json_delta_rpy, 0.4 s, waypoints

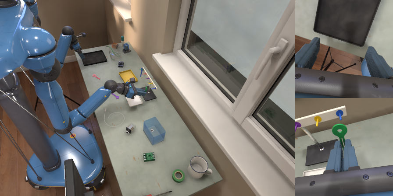R 551 -193 125, 87 -15 -48, -18 -98 -2, 8. L 343 424 101, 27 21 -94, 1 -98 -21, 94. Base. Camera 88 -947 1007, 38 58 -72, 87 -50 6

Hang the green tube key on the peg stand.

{"right": {"position": {"x": 19.3, "y": -6.3, "z": -2.5}, "rotation": {"roll": -1.4, "pitch": -1.0, "yaw": 0.0}, "grip": 0.00}, "left": {"position": {"x": 0.5, "y": 0.1, "z": -0.3}}, "base": {"forward": 0.1, "left": 0.0, "turn_left": 0.0}}
